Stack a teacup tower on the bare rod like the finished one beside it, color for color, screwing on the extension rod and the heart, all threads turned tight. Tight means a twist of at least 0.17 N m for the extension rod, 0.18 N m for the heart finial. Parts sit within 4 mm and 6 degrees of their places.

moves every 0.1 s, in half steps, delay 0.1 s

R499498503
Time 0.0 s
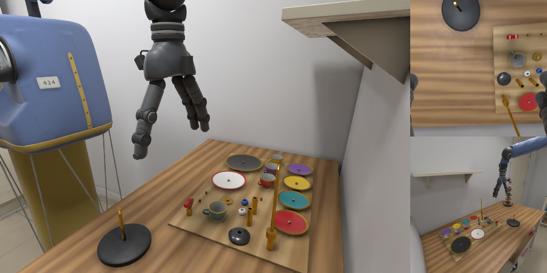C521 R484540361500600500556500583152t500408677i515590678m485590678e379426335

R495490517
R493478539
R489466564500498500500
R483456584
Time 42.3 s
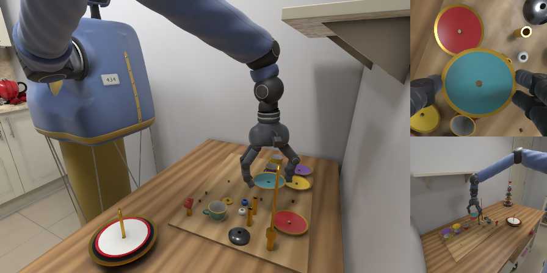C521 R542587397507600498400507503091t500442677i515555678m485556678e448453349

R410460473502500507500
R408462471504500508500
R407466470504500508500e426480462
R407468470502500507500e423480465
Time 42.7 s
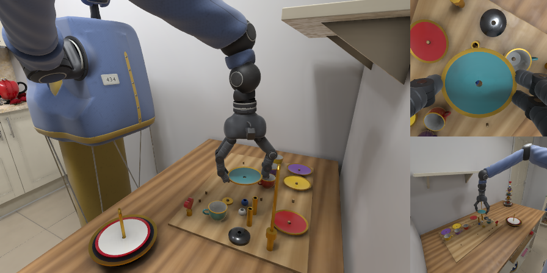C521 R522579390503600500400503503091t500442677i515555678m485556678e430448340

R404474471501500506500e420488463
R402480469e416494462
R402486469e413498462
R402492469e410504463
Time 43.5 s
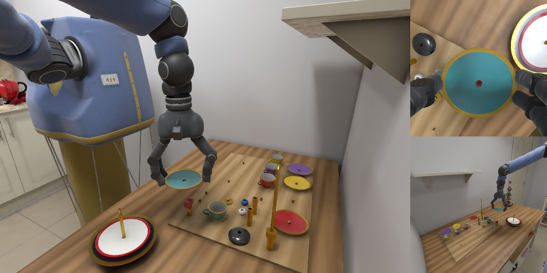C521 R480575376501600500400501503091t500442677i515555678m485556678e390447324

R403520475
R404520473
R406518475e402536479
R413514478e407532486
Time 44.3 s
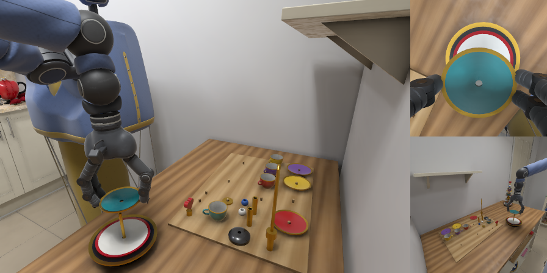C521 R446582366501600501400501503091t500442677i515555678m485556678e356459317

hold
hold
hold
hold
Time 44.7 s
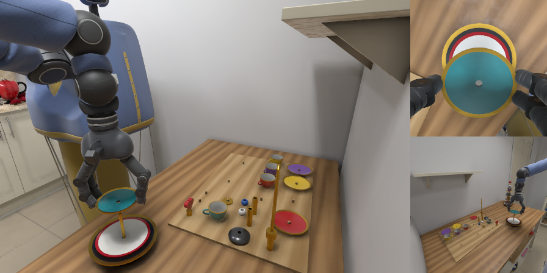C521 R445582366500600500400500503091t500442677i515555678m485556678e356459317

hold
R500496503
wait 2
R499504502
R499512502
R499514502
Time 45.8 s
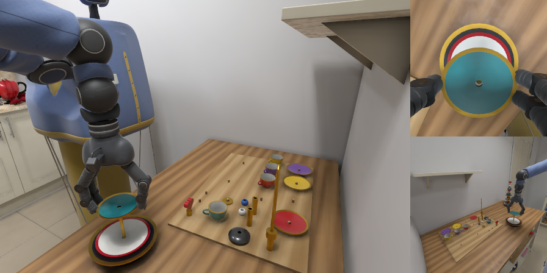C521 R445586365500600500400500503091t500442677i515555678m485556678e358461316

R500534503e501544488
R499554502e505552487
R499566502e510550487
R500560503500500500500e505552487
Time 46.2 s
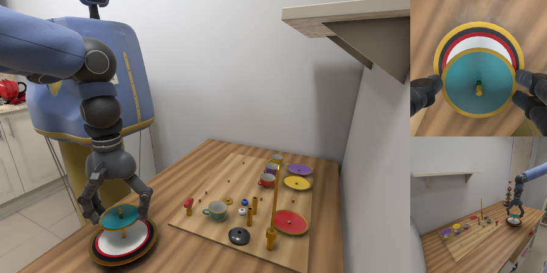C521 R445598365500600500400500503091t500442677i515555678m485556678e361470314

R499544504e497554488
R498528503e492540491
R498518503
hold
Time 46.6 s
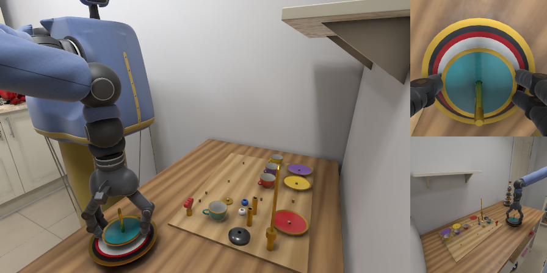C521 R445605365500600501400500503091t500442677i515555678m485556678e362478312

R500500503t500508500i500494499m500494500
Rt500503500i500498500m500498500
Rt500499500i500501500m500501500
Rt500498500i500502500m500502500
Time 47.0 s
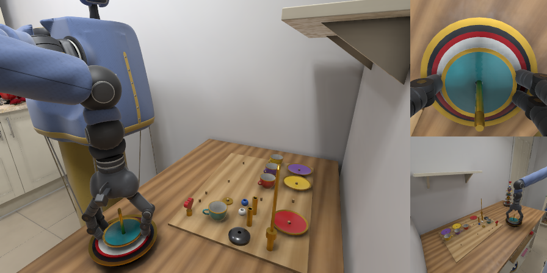C521 R445606365500600500400500503093t500441677i515556678m485557678e362478312

Rt500497500i500503500m500503500
Rt500496500i500504500m500504500
Rt500496500i500505500m500505500
hold
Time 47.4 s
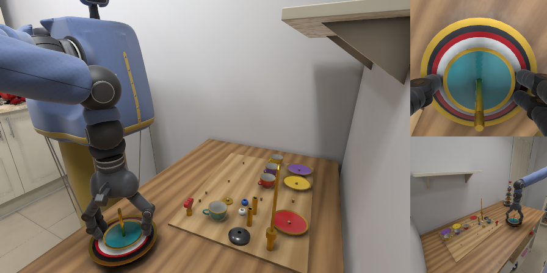C521 R445606365500600500400500503102t500437677i515560678m485561678e362478312

Ri500504500
Ri500504500
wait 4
R498474503
R501448506500502500500
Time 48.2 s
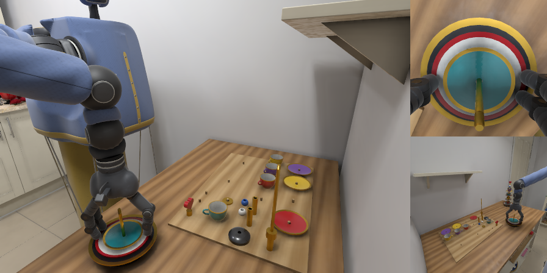C521 R445605365500600500400500503105t500436677i515564678m485562678e361477312

R510424513500504500500i500499500
R524412521500508500500t500505500i500496500m500495500e511454511
R543416536500510500500t500512500i500488500m500487500e540444514
R559428548499512502500i500488500e567446515
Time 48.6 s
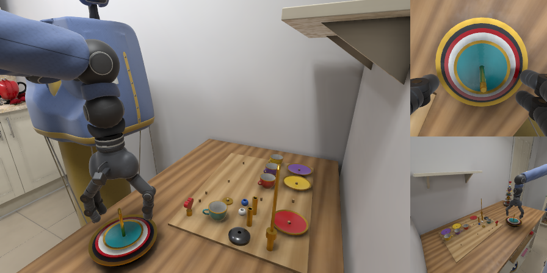C521 R449589368501600500400501508100t500439677i515562678m485560678e365467314

R572446557499512502500i500488500m500488500e590454517
R581462558500512500500t500504500i500495500m500495500e598462521
R584480561502514501500t500503500i500495500m500496500e602472522
R584492561503514500500t500504500i500496500e603484524
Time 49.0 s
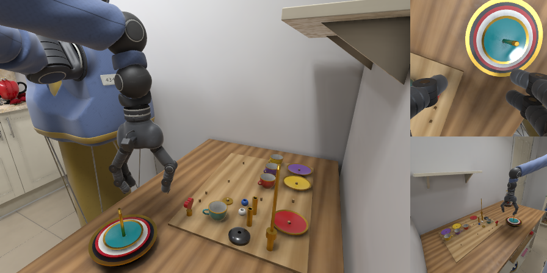C521 R467579382499600500402499519077t500449677i515549678m485547678e387457320

R588500559501514498500t500501500i500499500m500499500e603492527
R588506556500514497500t500504500i500497500m500496500e602500529
R588514556498516499500t500502500i500498500m500499500e601508530
R589518555501516498500t500504500i500497500m500497500e598514534
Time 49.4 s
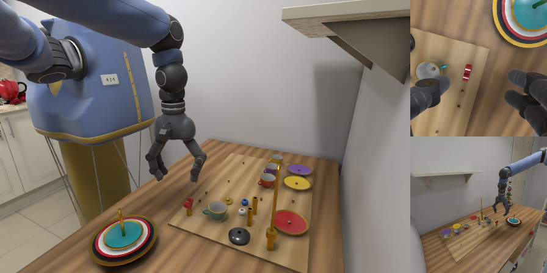C521 R484580392499600500404499528072t500452677i515547678m485545678e412456327

R589522552501516498500t500501500i500499500m500501500e593518534
R587524551500516497500e590520537
R589526549500516497500t500499500e588524541
R589526549500514497500
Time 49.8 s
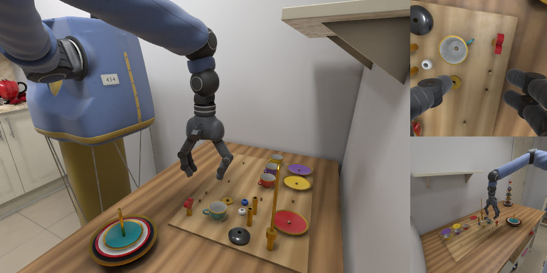C521 R504586403499600500408499540069t500454677i515545678m485545678e433459337

R590526547500514497500
R590526547500514497500
R590524547500514497500e577530550
R590522547500514497500e575524556
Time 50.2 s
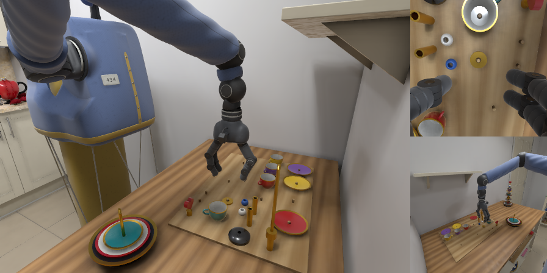C521 R523592413499600500413499549070t500453677i515545678m485545678e452465348

R591518549500514497500
R591514549500512497500
R588512546500510497500
R581510543498510499500
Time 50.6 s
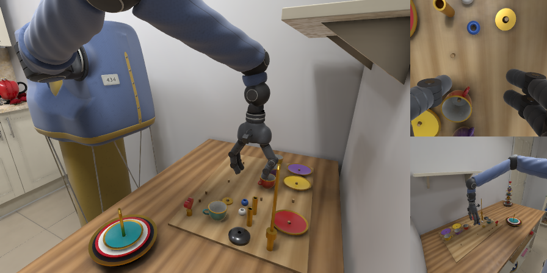C521 R544596423499600501418499558070t500453677i515545678m485545678e467470361

R564508535498508499500
R545506527
R522502514500502497500e515508517
Re503500505
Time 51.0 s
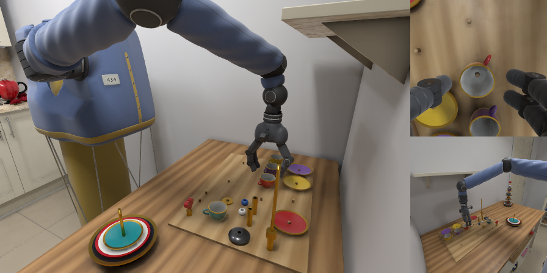C521 R556599430499600500421499561070t500453677i515545678m485545678e475473370

hold
R499498502
hold
hold
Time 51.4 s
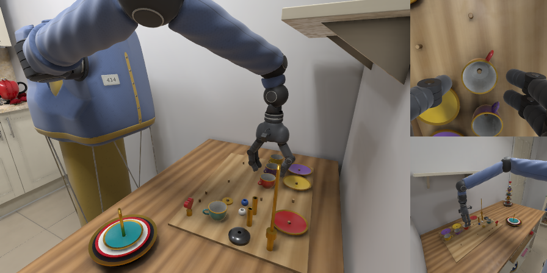C521 R556599430500600500421500562070t500453677i515545678m485545678e475472370

hold
R500500503
hold
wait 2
R498516503
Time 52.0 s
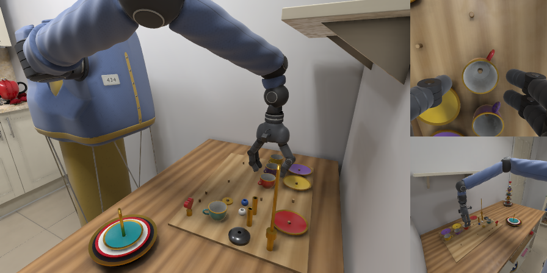C521 R557599430500600500421500562070t500453677i515545678m485545678e475473370

R496532502
R496536502
R498528503
R499520504
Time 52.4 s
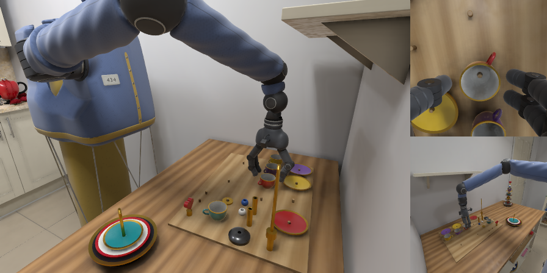C521 R556605430500600500421500562070t500453677i515545678m485545678e476477370

R500512503
hold
hold
Rt500504500i500496500m500496500
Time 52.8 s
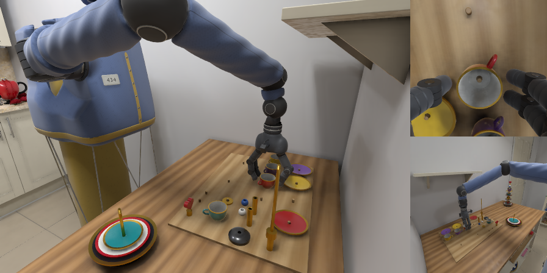C521 R556608430500600500421500562070t500453677i515545678m485545678e476479370

Rt500512500i500488500m500488500
Rt500512500i500488500
Rt500512500i500488500m500488500
Rt500502499i500498499m500499499
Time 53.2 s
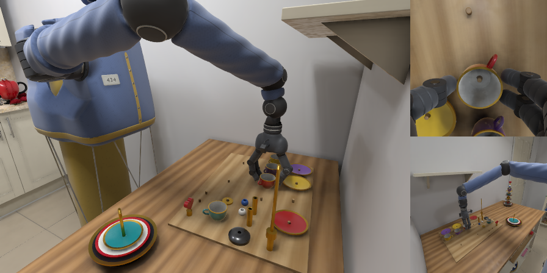C521 R556608430500600500421500562050t500463677i515535678m485536678e476479370

Rt500505498i500497498m500498499
Rt500508497i500495498m500496498
Rm500495499
Rt500508498i500493499m500494499
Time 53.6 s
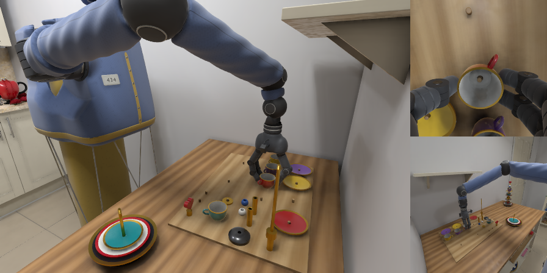C521 R556608430500600500421500562048t500465676i515535678m485535677e476479370

hold
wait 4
R498496503
hold
hold
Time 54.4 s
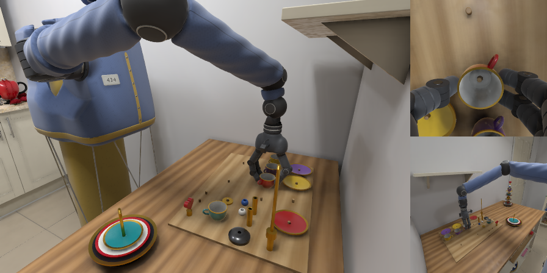C521 R556608430500600500421500562048t500465676i515535678m485535677e476479370

R500498503502500501500
R500496503
R499486502
R498476503
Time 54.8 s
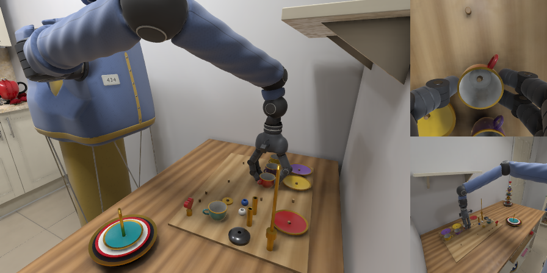C521 R556608430499600501421499562048t500465676i515535678m485535677e476478369

R498472503
R498472503
R491462498
R481450495e483466489
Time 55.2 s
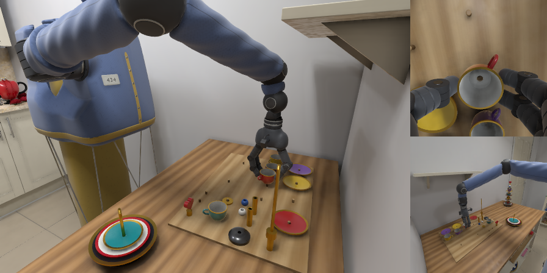C521 R556602430500600501421499562048t500465676i515535678m485535677e474474369

R457442484
R433438475
R418444469
R413450465
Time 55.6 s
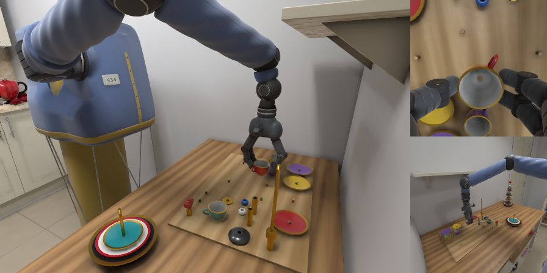C521 R545590426500600501421500562048t500465676i515535678m485535677e464465359

R408460461e432470444
R408464461
R406468462
R405472459
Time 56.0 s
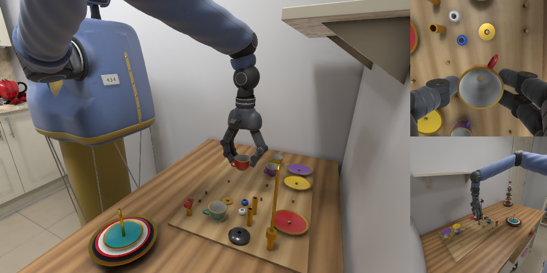C521 R526582417501600501421500562048t500465676i515535678m485535677e447459346

R405476456
R403478455e414488448
R405482453e411468461
R406484452e408458469
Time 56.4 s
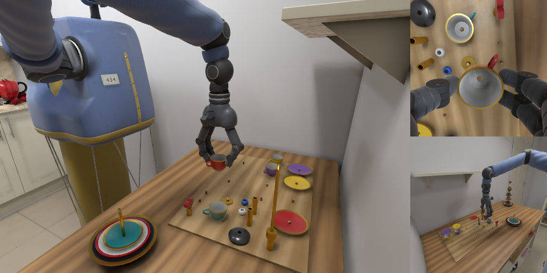C521 R505577407501600501421500562048t500465676i515535678m485535677e428454335

R407488450e404476463
R407490447e399498457
R409496444e396510457
R410496443e392514459
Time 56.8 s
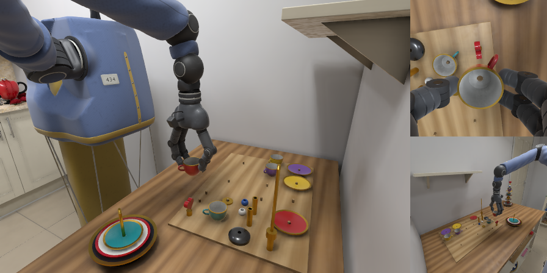C521 R485575395500600501421500562048t500465676i515535678m485535677e405451326

R412498441e390520462
R414498441e389526467
R416500439e384528470
R417500438e382530476
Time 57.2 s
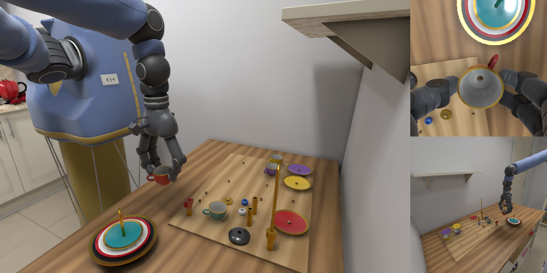C521 R466575382500600501421499562048t500465676i515535678m485535677e380456319

R420500440e384534480
R425502444e390538485
R440502456e415534492
R458502470e438526495
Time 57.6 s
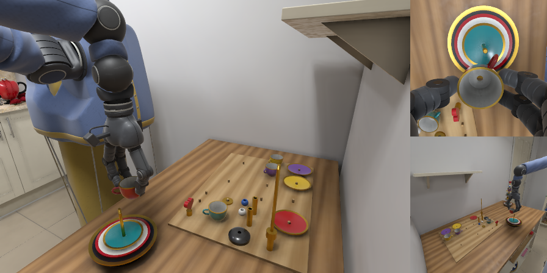C521 R449576368500600501421499562048t500465676i515535678m485535677e357463316

R480498487
hold
hold
hold
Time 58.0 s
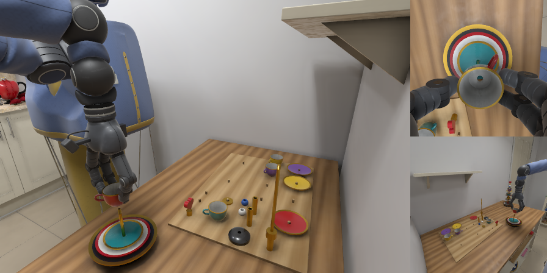C521 R445576366500600501421499562048t500465676i515535678m485535677e354464316

R500506500
R501514498497500500500
R503516500
R502512504
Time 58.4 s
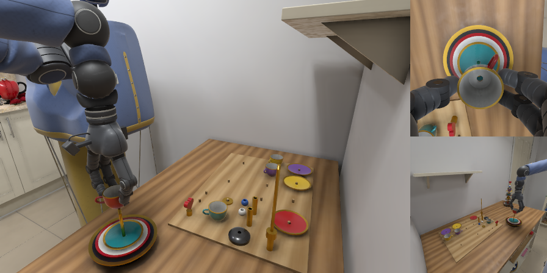C521 R445579365500600500421500562048t500465676i515535678m485535677e355465315

R499510504
R499512504
R500520503
R500534503
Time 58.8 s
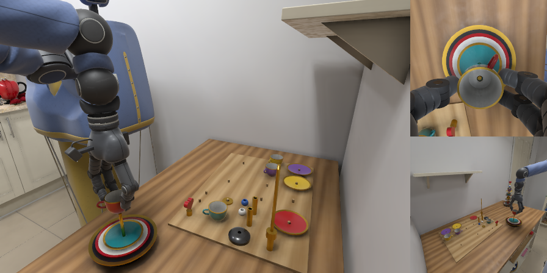C521 R445582365499600500421500562048t500465676i515535678m485535677e357467315

R500554503e506528492
R499568502e509532492
R499562502e509534492
R499548502e505530494
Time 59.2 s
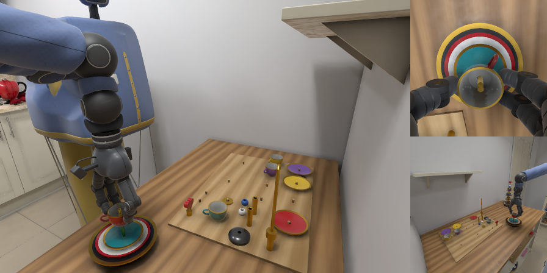C521 R446595365499600500421499562048t500465676i515535678m485535677e361473313

R499532504e499524494
R499518504e495514496
R499506502
Rt500505499i500494499m500495499
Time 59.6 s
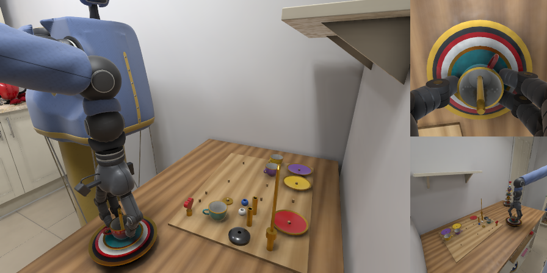C521 R446602365499600500421500562048t500465676i515535678m485535677e362475313

Rt500502500i500498500m500498500
Rt500499500i500501500m500501500
Rt500498500i500502500m500502500
Rt500497500i500504500m500504500
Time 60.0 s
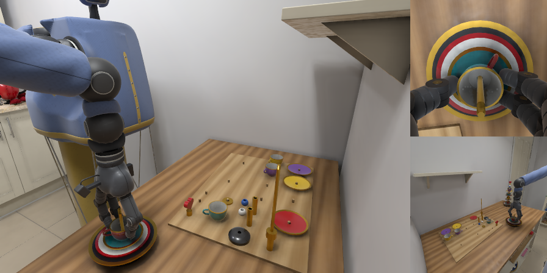C521 R445602365500600500421500562051t500463676i515536678m485536678e362475313

Rt500496500i500504500m500505500
Rt500496500i500504500
Rt500496500i500503500
hold
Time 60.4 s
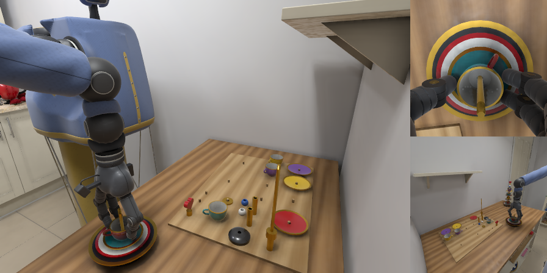C521 R445602365500600500421500562061t500457676i515541678m485541677e362475313

hold
Rm500501500
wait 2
R500472503
R502446504
R510422513e489466507
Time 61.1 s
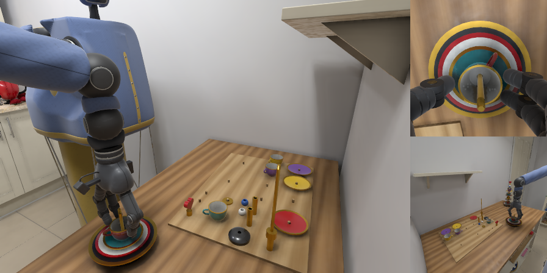C521 R446597365500600500421500562061t500457676i515541678m485541677e360473313

R524412521t500504500i500496500m500497500e505452509
R554426532500500500500t500511500i500488500m500489500e544448512
R580454540t500511500
R598480536t500511500i500488500m500489500
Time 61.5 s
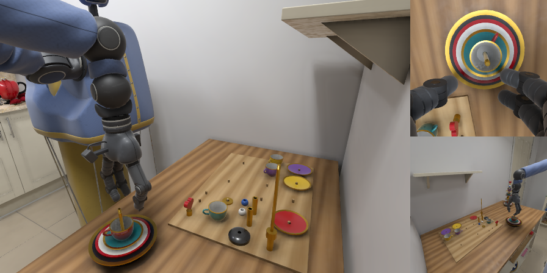C521 R456582371500600500421500562044t500466676i515532678m485533678e371462316

R603498527t500501500i500499500m500499500
R604508520t500504499i500497499m500497500e600492518
R605514516t500504500i500497500m500496500e596496519
R604516513t500504500m500496500e594508520
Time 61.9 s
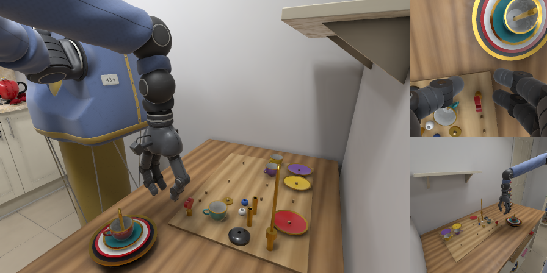C521 R479584375499600500421499562034t500471676i515527677m485528678e395459321

R605518511t500499501i500501501m500501501e588512520
R605520508t500502500i500498500m500498500e586514524
R605520508t500501500i500499500m500498500e586516526
R604520510500498497500t500503499i500497499e583516530
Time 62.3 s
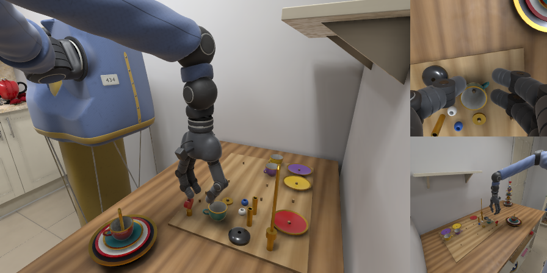C521 R502588377499600500421499562030t500473676i515526678m485526678e416461327

R604520513t500499500i500499500m500501500e584518532
R601518510500500497500t500500501m500500501e580520534
R594514510
R575512508m500499500
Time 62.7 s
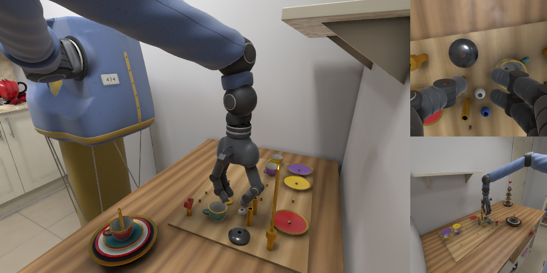C521 R524593379499600501421499561029t500473677i515525678m485526679e434464335

R553508506
R526502503
hold
R499496502
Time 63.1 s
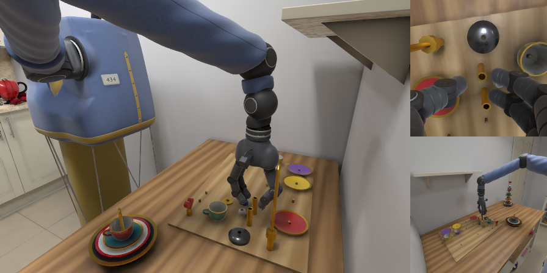C521 R531594380500600501421499561029t500474677i515525678m485525678e440465338

hold
R500500503
R499516502
R497530500498500499500
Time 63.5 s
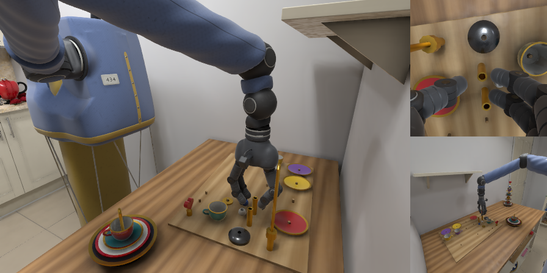C521 R532596380500600501421500561029t500474677i515525678m485525678e440466338

R497532500
R499524502
R499516502
R499510502
